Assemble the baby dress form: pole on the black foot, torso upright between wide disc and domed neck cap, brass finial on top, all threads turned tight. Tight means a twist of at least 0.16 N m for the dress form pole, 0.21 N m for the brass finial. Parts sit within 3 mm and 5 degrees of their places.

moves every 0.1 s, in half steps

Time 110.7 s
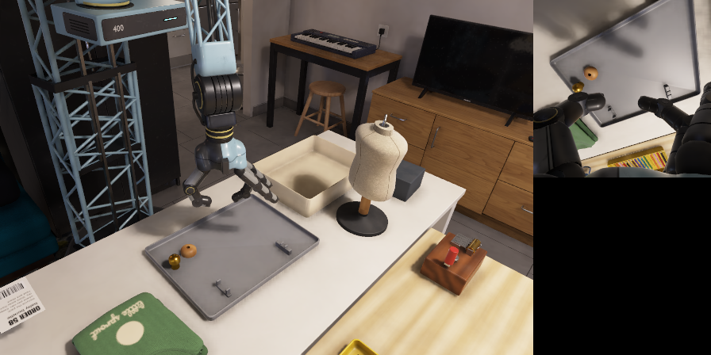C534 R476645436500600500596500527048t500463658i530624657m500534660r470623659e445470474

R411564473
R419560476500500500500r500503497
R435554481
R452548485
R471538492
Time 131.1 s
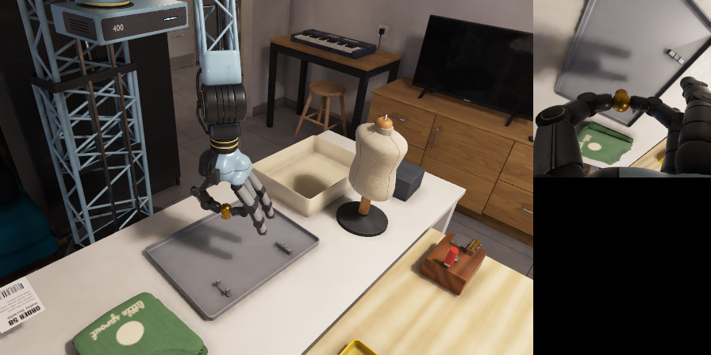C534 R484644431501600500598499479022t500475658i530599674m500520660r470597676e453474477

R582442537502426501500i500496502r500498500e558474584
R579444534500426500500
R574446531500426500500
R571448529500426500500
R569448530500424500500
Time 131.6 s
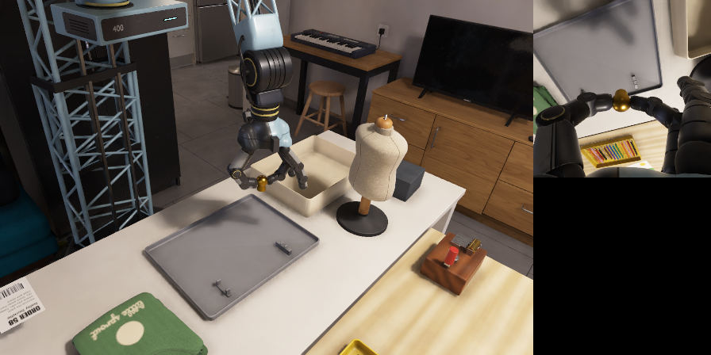C534 R504629440500600500589500546022t500475658i530595676m500520660r470595676e455465487

R571450531500424500500
R569450530500426500500
R571450529500426500500e540502544
R571450529500426500500
R571448531500426500500
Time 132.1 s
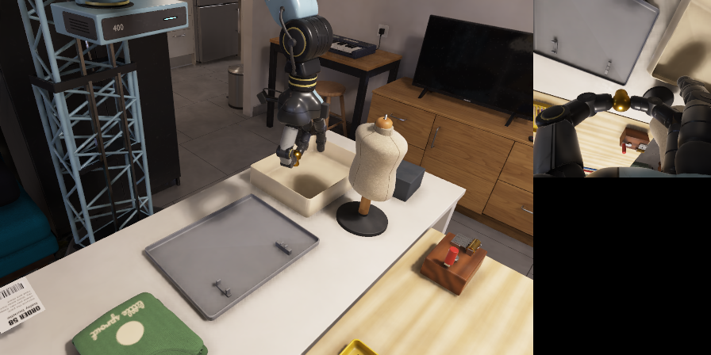C534 R523616449500600500540501592022t500475658i530595676m500520660r470595676e454459492

R569448530500426500500
R571446529500424500500
R571448531500424500500
R574446534501426498500
R577444533501426498500
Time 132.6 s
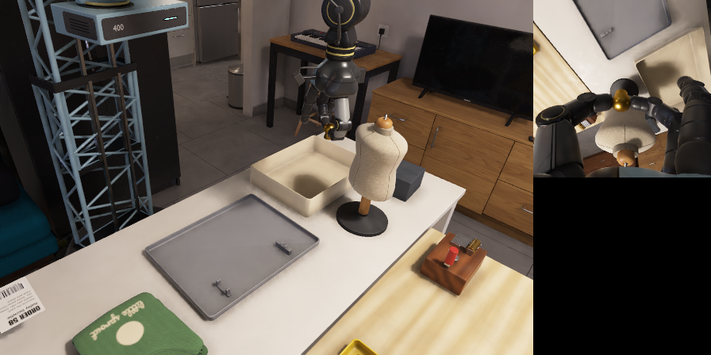C534 R543601457500600500473500596022t500475658i530595676m500520660r470595676e454458493

R580442533500426500500e554544524
R582440534500426500500e562550527
R585438539500430500500
R586436537500434500500
R582444534501442498500
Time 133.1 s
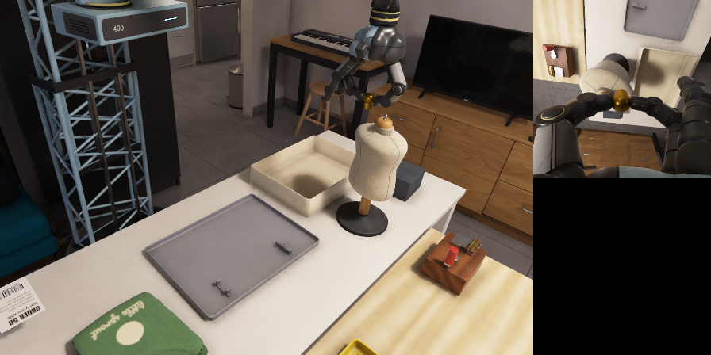C534 R566585467499600500421500561022t500475658i530595676m500520660r470595676e458462495

R575456532501452498500
R562478527501462498500
R543506519498472499500
R523526509500482497500
R508530503501490498500
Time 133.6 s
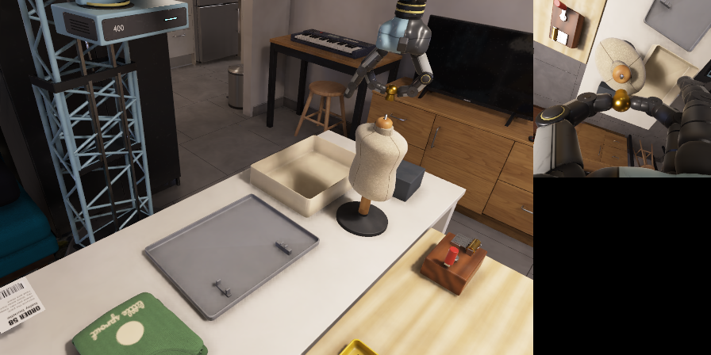C534 R579584473500600500407500537022t500475658i530595676m500520660r470595676e466470496

R498518499
hold
R496502499
hold
hold
hold
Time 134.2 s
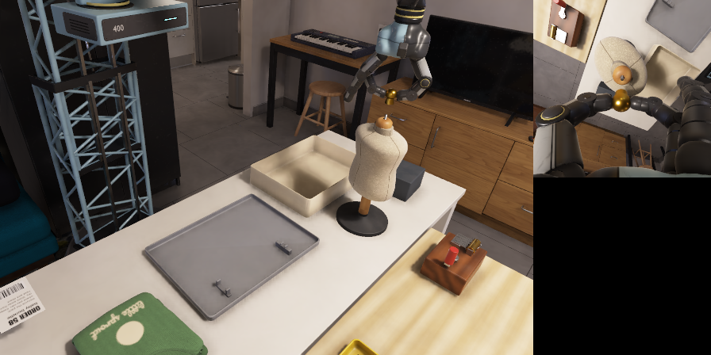C534 R579586473500600500407500536022t500475658i530595676m500520660r470595676e466472496

hold
R497498498
hold
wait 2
R491504491
R487510483
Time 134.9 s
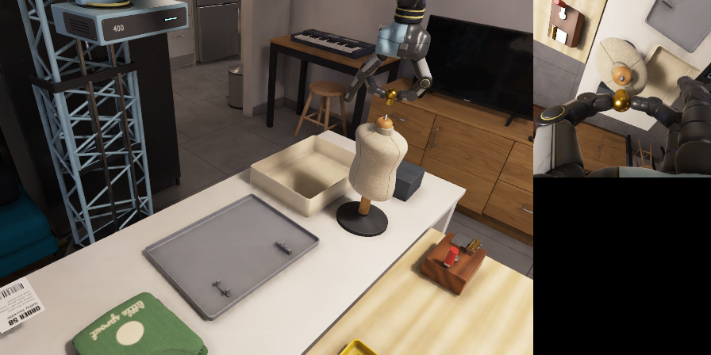C534 R578587472500600500407500536022t500475658i530595676m500520660r470595676e466472496

R485518477
R486522478
R489518485
R493510493
R495504496
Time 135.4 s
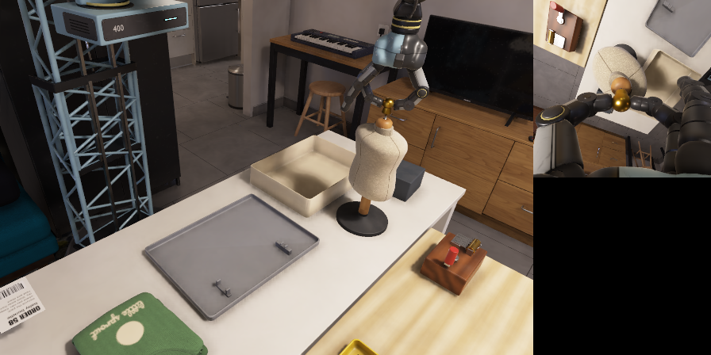C534 R576591468500600500407500536022t500475658i530595676m500520660r470595676e466474493

hold
hold
hold
R496502499
R496506499
R496510499
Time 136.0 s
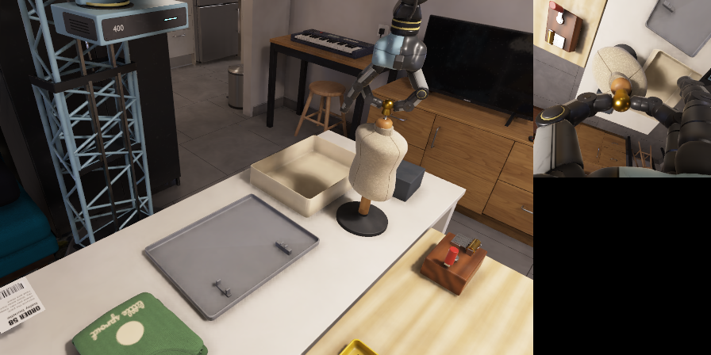C534 R576591468500600500407500536022t500475658i530595676m500520660r470595676e466474493

R497510498
R497510498
R497510498
R496510499
R494510498
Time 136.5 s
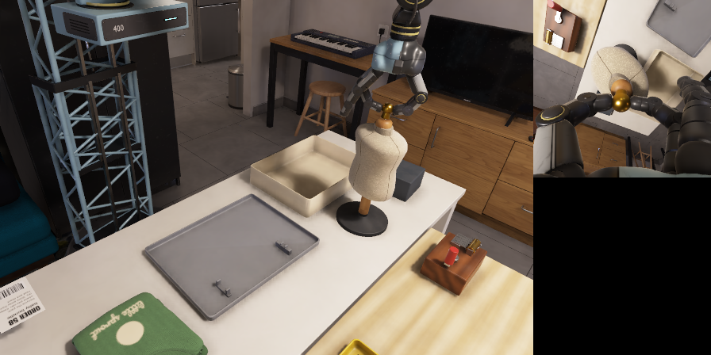C534 R577594468500600500407500536022t500475657i530595676m500520659r470595676e467475493

R494510498
R494498501
R494498501
hold
hold
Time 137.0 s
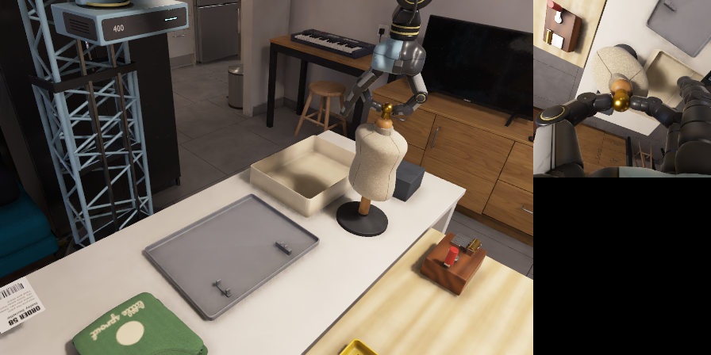C534 R577594468500600500407500536022t500475658i530595676m500520659r470595676e466475493

R494500498
hold
R494500498498514499500
R497500498498548499500
R497500498501578498500
R498500499501592498500
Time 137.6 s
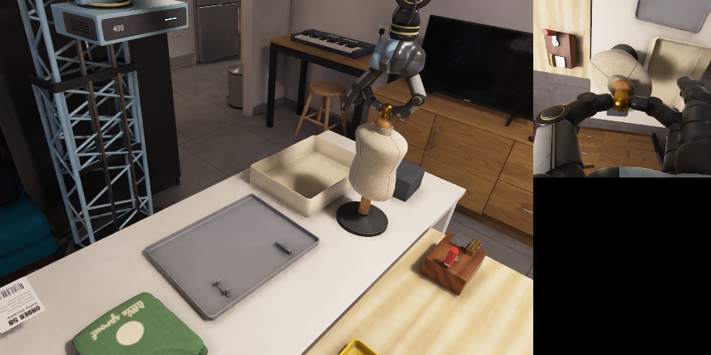C534 R577594468500600500422500563022t500475658i530595676m500520659r470595676e467474495

R497500498501594498500
R497500498501592498500
R497500498501592498500
R497500498500592500500
R497500498502592501500
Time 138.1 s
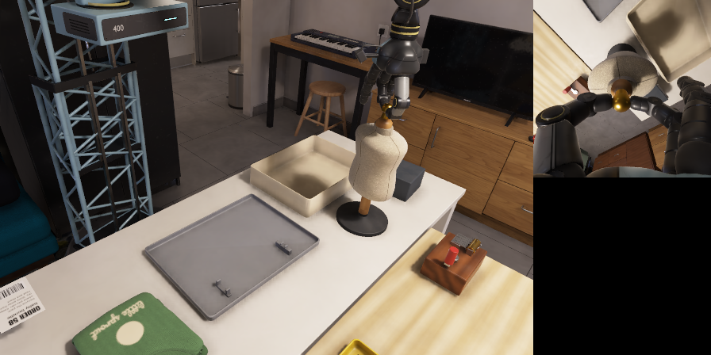C534 R577594468500600499503501600022t500475658i530595676m500520659r470595676e471472502

R497500498503592500500
R498500496501592498500
R497500498501592498500
R497500498501594498500
R497500498503594500500
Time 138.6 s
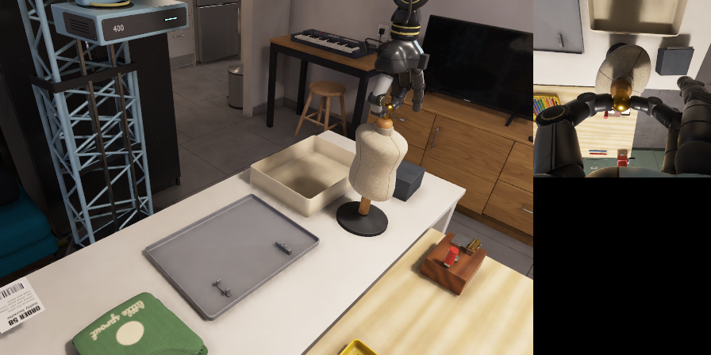C534 R577594468501600500577500564022t500475658i530595676m500520660r470595676e474472509

R495500496502592501500e555560547
R497500498502590501500
R497500498501592498500
R495500496501592498500
R495500496501592498500
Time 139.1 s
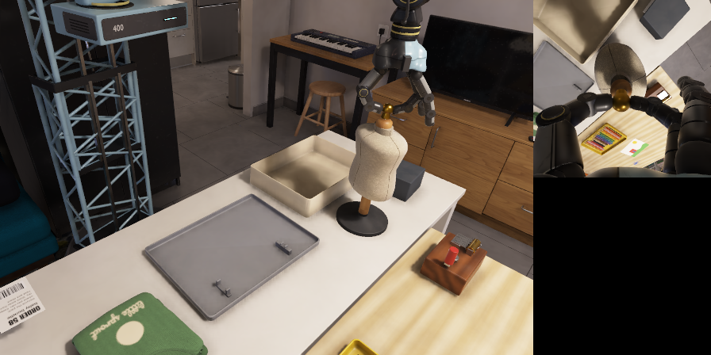C534 R577594468501600500599499486022t500475658i530595676m500520660r470595676e477472516

R495500496500592500500
R495500496501592498500
R495500496501592498500
R495500496503592500500
R495500496503592500500
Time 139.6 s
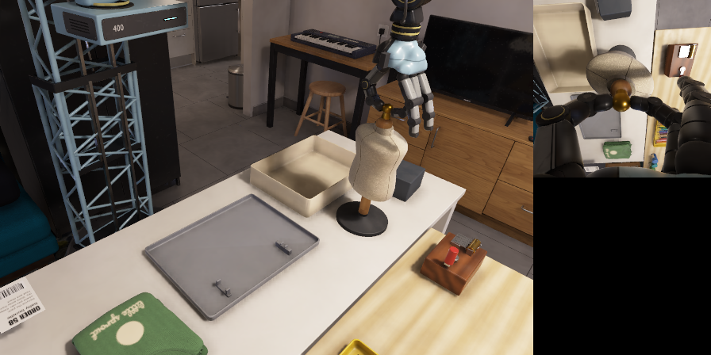C534 R577594468500600500556500417022t500475658i530595676m500520660r470595676e481474522

R495500496501592498500e548568537
R495500496501594498500
R496500499500594500500
R495500496503592500500
R495500496501592498500
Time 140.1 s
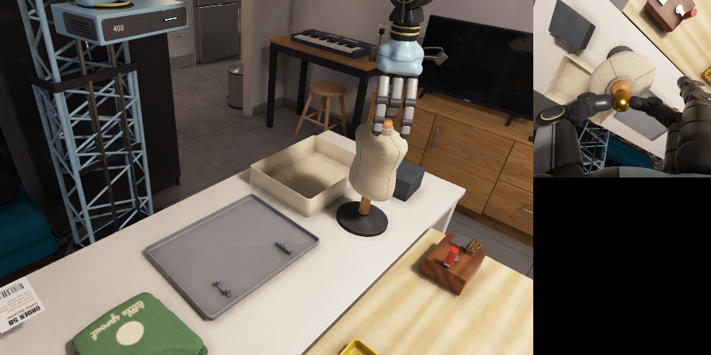C534 R577594468501600500475500403022t500475658i530595676m500520660r470595676e484477529

R495500496501592498500
R494500498500592500500
R495500496503592500500
R497500498503592500500
R497500498501592498500
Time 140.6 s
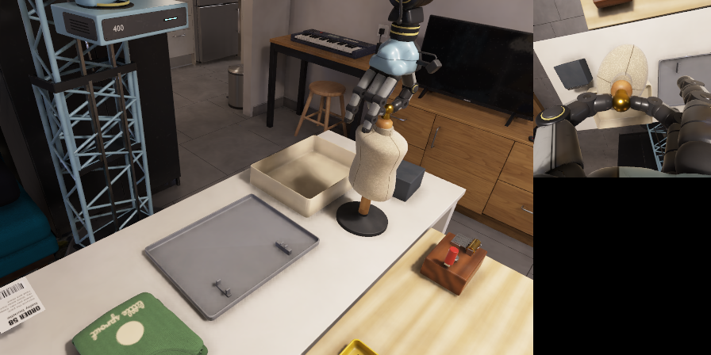C534 R577594468500600500411500454022t500475658i530595676m500520660r470595676e487480535

R496500499500590500500e535570527
R496500499501590498500
R497500498501590498500
R497500498503590500500
R497500498503570500500
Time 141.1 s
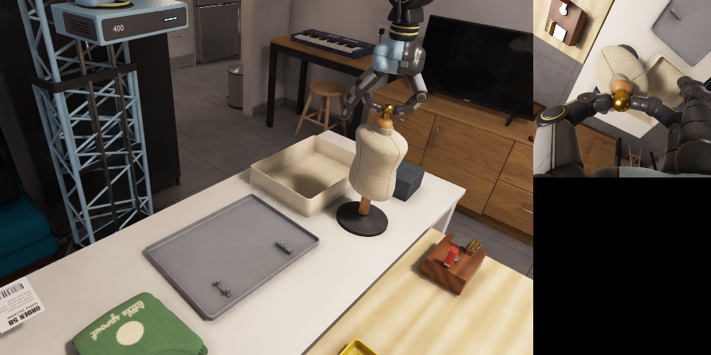C534 R577594468500600500403500525022t500475658i530595676m500520660r470595676e489484540

R495500496500540500500
R495500496500518500500
R497500498500512500500
R497500498501512498500
R497500498500514497500
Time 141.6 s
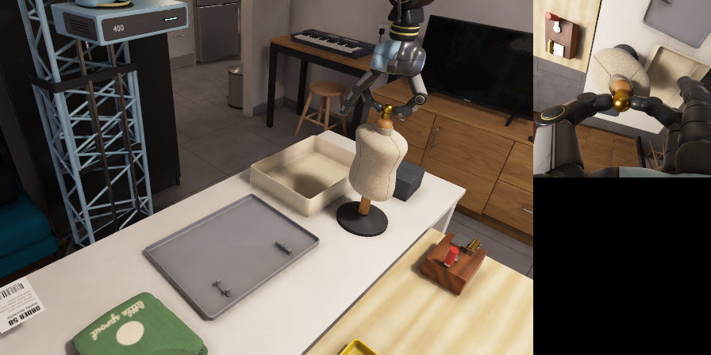C534 R577594468500600500412500548022t500475658i530595676m500520660r470595676e490485542

R495500496500514500500
R497500498500514500500
R497500498500512500500
R497500498501512498500e520556502
R495500496501514498500e524562508
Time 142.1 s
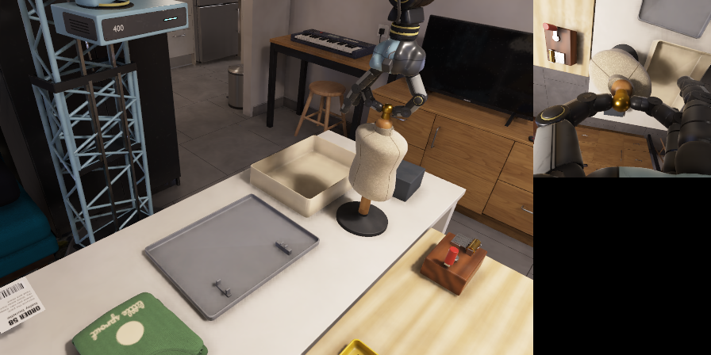C534 R577594468500600500419500559022t500475658i530595676m500520660r470595676e490486542

R495500496500514500500e527570514
R495502496500514500500e529580521
R494504495500514500500e535598527
R495502496500514500500e535610530
R493502493500512500500e532624531
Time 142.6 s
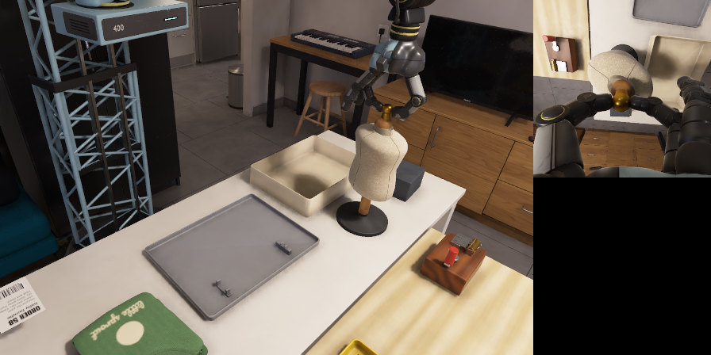C534 R577594468500600500427500569022t500475658i530595676m500520660r470595676e495496550

R493502493500510500500e530640527
R497502498498508499500e524626518
R498502503e515586503
R496500499501500498500t500506497i500499500m500488494
hold
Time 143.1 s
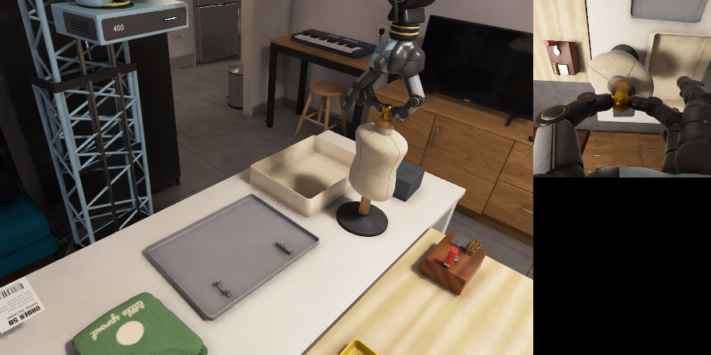C534 R577594468500600500430501572022t500475658i530595676m500520659r470595676e499514558

hold
R497498498t500506498m500489495
R495498496500496500500t500503499m500495498
R495498496500466500500t500501500m500500501e497488473
R495498496500432500500t500499500m500501500e489450460
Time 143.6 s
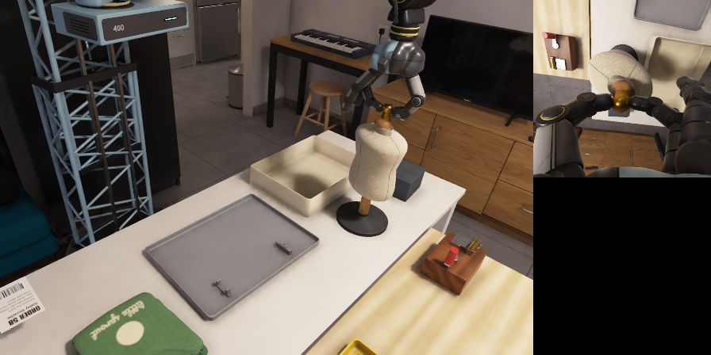C534 R577594469500600500420500560024t500474658i530594676m500521660r470595676e498512557

R496496495498414499500e485434450
R496496495498412499500t500499500m500501500e486452448
R498494499498412499500t500498500i500502499m500502500r500502499
R498494499498412499500t500496500m500504500
R497498498497412500500t500495499
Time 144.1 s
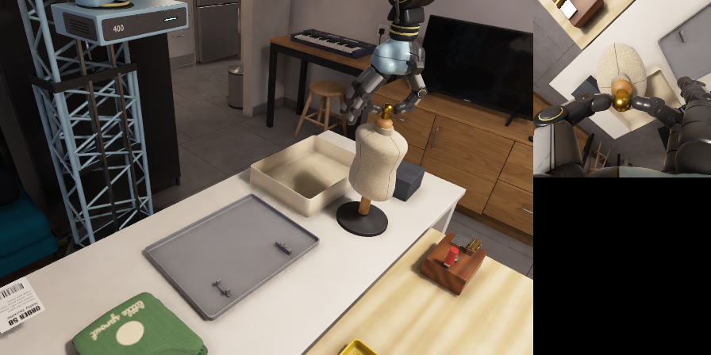C534 R577594468501600500401501484030t500471658i530596676m500525660r470596675e494493549

R495498496497414500500t500498500i500510495m500503500r500510495
R495498496500412500500i500519489r500515492
R497498498500412500500t500501500i500520488r500521487e508534481
R496498495498412499500i500518488r500518488
R497500498498410499500t500501500i500511491r500513490
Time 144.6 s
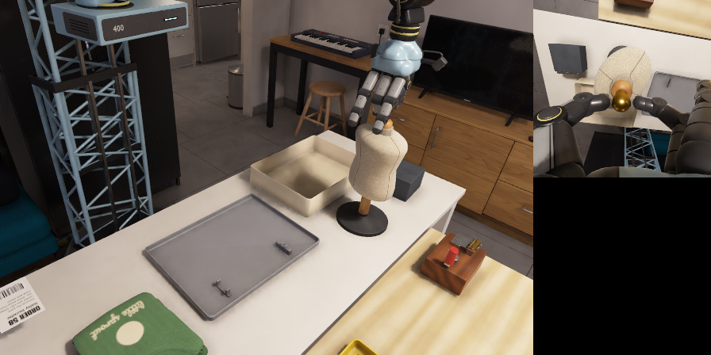C534 R577594468501600500442500418033t500470657i530620661m500527660r470619662e492489545

R497498498498410499500i500507494r500507494
R495498496499410502500r500504497e510538483
R495498496499412502500i500503497
R497500498500412500500
R497498498498410499500
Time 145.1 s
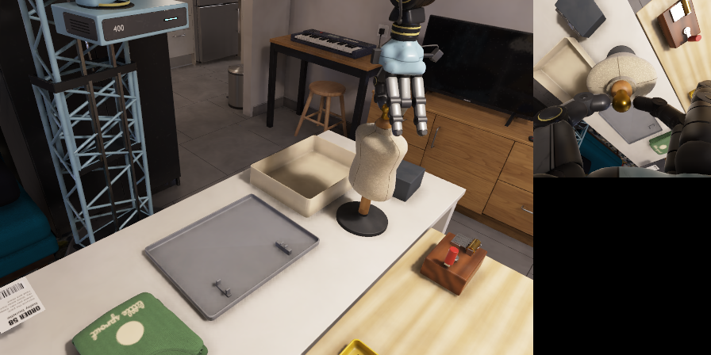C534 R577594468500600500520500402033t500470658i530619662m500527660r470625657e490484540

R495496496498410499500i500503497e512536484
R497498498498412499500i500503497
R497500498500412500500i500503497
R497498498499410502500i500503497
R495498496497410500500e516540482
